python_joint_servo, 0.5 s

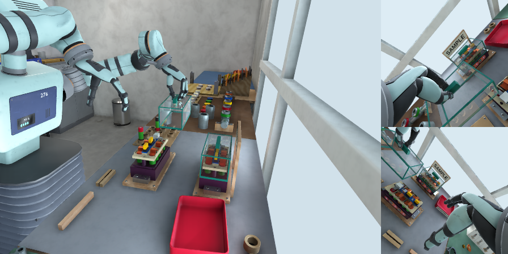R joints 125 68 -71 119 -128 110 -137, 477 -115 253, -1 0 -100, 100 0 -1, 81, tips 13 -10 103, 20 89 104, 5 90 105. L joints 108 59 -62 96 107 -107 95, 598 129 223, 0 0 -100, -100 1 0, 5, tips 12 -30 105, 16 -48 106, 7 -48 105. Torso joints 160. Base. Camera 784 -607 426, -16 91 -38, 98 19 5
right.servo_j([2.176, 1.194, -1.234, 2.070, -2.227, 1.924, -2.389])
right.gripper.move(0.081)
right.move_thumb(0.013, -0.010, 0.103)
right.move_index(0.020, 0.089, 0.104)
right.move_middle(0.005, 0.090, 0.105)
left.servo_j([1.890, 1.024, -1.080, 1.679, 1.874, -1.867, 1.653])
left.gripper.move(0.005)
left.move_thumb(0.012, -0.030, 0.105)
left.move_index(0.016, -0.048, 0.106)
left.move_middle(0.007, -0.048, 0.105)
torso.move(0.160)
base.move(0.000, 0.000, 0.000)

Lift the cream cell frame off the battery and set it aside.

right.servo_j([2.083, 0.880, -1.337, 1.875, -2.386, 1.809, -2.232])
left.servo_j([1.644, 1.159, -1.014, 1.673, 1.699, -1.653, 1.396])
left.gripper.move(0.000)
left.move_thumb(0.017, -0.061, 0.089)
left.move_index(0.017, -0.030, 0.098)
left.move_middle(0.004, -0.034, 0.097)
